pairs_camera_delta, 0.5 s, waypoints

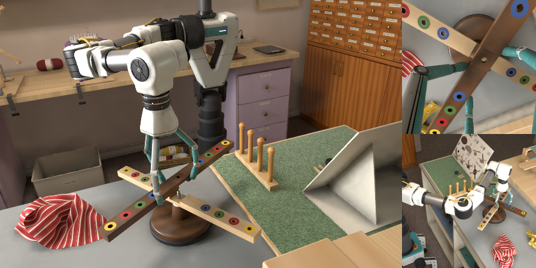R -83 118 761, 5 88 47, 79 25 -56, 80, tips 0 -9 200, 56 34 199, -56 33 200. Base. Camera 588, -6 -89 -46

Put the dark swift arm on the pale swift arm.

position x=-4 y=+12 z=+3 rotation rx=-0.3 ry=+0.0 rz=+0.1 grip=-15 thumb thumb_x=+0 thumb_y=+12 thumb_z=-4 index index_x=-4 index_y=-8 index_z=+0 middle middle_x=+5 middle_y=-8 middle_z=+1
